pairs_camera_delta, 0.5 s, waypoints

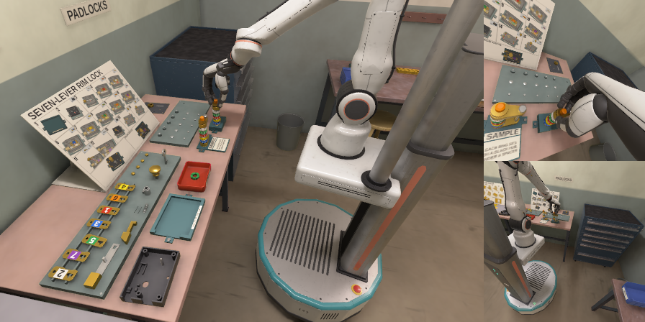R -104 -243 1042, -6 74 67, -72 -49 48, 19, tips 22 46 176, 34 87 178, 8 86 178, -14 57 89, -30 56 80. Base. Camera 1443, 3 -76 -65

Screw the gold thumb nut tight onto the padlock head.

position x=-1 y=+1 z=+0 rotation rx=-1.3 ry=+23.7 rz=+20.1 grip=-15 thumb thumb_x=+1 thumb_y=+8 thumb_z=-2 index index_x=-1 index_y=-4 index_z=-1 middle middle_x=+0 middle_y=-4 middle_z=-2 ring ring_x=+0 ring_y=+1 ring_z=-7 little little_x=+0 little_y=+2 little_z=-6 | base forward=+0 left=+0 turn_left=+0.0
